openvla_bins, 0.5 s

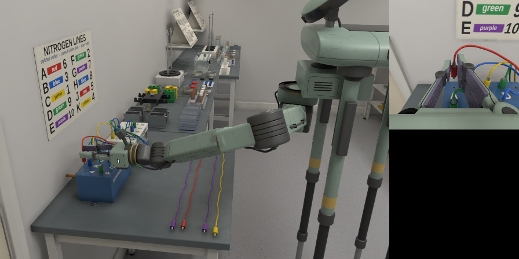R -347 77 1149, -99 -2 14, 13 -39 91, 12. Base. Camera 1443, 1 -92 -38

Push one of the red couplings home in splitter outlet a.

128 141 133 128 128 128 1 128 128 128
